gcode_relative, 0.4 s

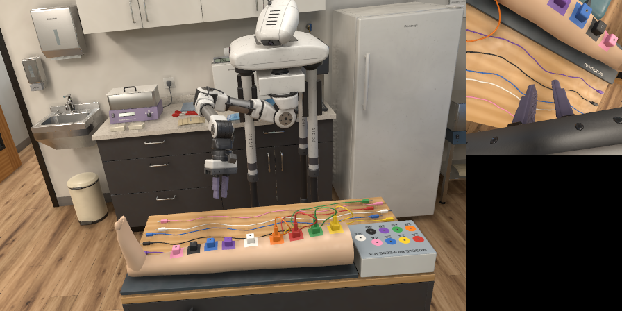R 730 -281 1045, 35 -12 -93, 60 -73 32, 25. Base. Camera 1872 -174 1712, -91 -4 -42, 0 100 -9

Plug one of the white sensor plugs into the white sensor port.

G91 G1 X-27.0 Y-95.6 Z-29.1 A-14.1 B17.0 C13.7 S24.7
